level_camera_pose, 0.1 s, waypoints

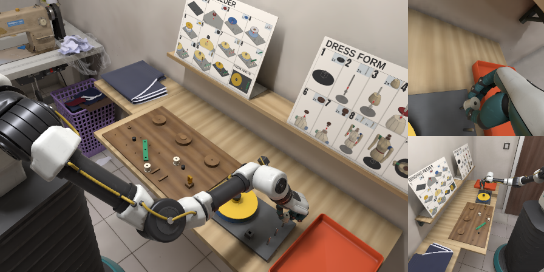R 327 843 604, 0 100 0, 98 0 18, 16, tips 15 29 124, 24 58 125, 7 61 125, -10 41 59, -21 41 53. Base. Camera 919, 5 66 75, 100 -8 0
R582711401500600500598500518016t500500500i500500500m500500500r500500500l500500500 B500500500

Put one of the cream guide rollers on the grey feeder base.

R582711401499600499598501518001t500507498i499497499m500497499l501500500
